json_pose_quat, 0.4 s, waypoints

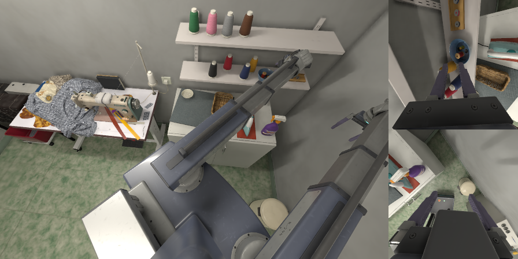R 793 -170 410, 0 0 -100, 0 -100 0, 80. L 853 304 471, 48 47 -74, -53 -52 -67, 27. Camera 3 49 1091, 30 36 -88, 77 -64 0
{"right": {"position": [0.793, -0.170, 0.410], "rotation": [0.000, 1.000, 0.000, -0.001], "gripper": 0.080}, "left": {"position": [0.853, 0.304, 0.471], "rotation": [0.330, -0.861, 0.361, -0.140], "gripper": 0.027}}

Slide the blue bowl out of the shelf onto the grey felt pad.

{"right": {"position": [0.793, -0.170, 0.322]}, "left": {"position": [0.853, 0.304, 0.383], "rotation": [0.330, -0.861, 0.362, -0.140]}}
